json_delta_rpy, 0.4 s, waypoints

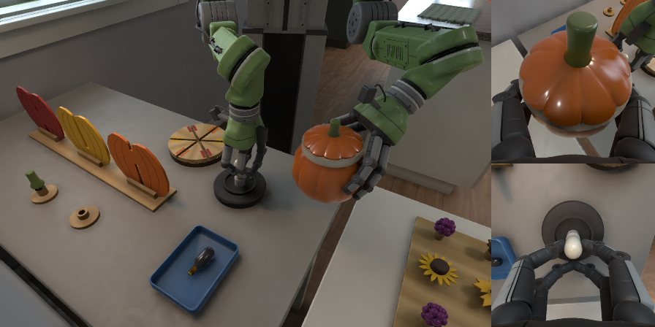R 433 -84 77, -1 0 -100, -86 51 1, 19, tips 19 -17 146, 18 18 146, -18 6 142, -18 -5 142. L 510 89 172, 29 -63 -72, -90 -43 0, 121, tips 19 69 148, 18 -68 147, -18 -67 147, -18 68 147. Base. Camera 923 -36 528, -75 -7 -66, -9 100 0

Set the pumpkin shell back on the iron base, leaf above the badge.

{"right": {"position": {"x": 9.3, "y": -13.0, "z": 0.3}, "rotation": {"roll": -0.1, "pitch": -0.4, "yaw": -52.0}, "grip": 0.03, "thumb": {"thumb_x": -0.1, "thumb_y": 16.9, "thumb_z": -7.2}, "index": {"index_x": 0.0, "index_y": -25.2, "index_z": -11.2}, "middle": {"middle_x": 0.0, "middle_y": -11.3, "middle_z": -6.0}, "ring": {"ring_x": 0.0, "ring_y": 12.3, "ring_z": -6.1}}, "left": {"position": {"x": -0.2, "y": 0.3, "z": 1.5}, "rotation": {"roll": -0.1, "pitch": -0.1, "yaw": 0.0}, "grip": 0.84, "thumb": {"thumb_x": -2.1, "thumb_y": -18.7, "thumb_z": 3.6}, "index": {"index_x": 4.0, "index_y": 47.0, "index_z": 2.0}, "middle": {"middle_x": 4.0, "middle_y": 37.0, "middle_z": 3.0}, "ring": {"ring_x": 2.0, "ring_y": -50.0, "ring_z": 1.0}}, "base": {"forward": 0.1, "left": 0.1, "turn_left": 0.0}}
